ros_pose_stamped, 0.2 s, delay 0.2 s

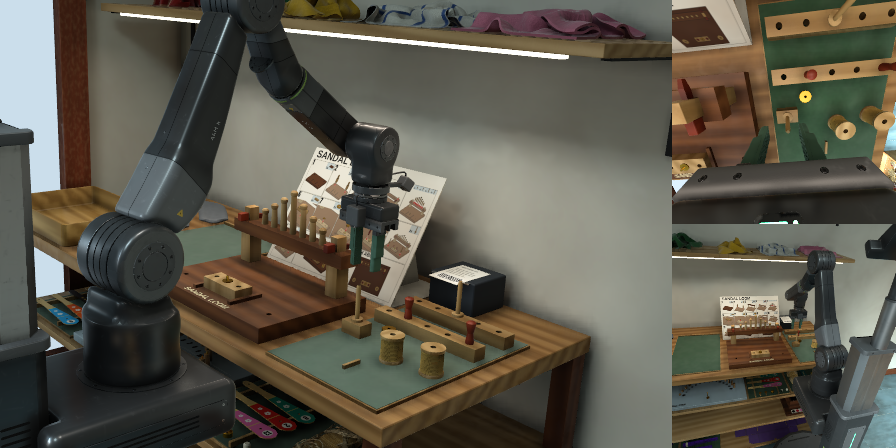R 546 -14 148, 0 1 -100, 0 -100 -1, 42. Base. Camera -524 -1056 626, 66 70 -26, 73 -68 5
pose: {position: {x: 0.5459, y: -0.0137, z: 0.1478}, orientation: {x: -1.000, y: 0.001, z: 0.002, w: 0.006}}
gripper: {position: 0.0415}
base: {forward: 0.0000, left: 0.0000, turn_left: 0.000}

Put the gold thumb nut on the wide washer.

pose: {position: {x: 0.5689, y: -0.0625, z: 0.0848}, orientation: {x: -1.000, y: 0.001, z: 0.000, w: 0.003}}
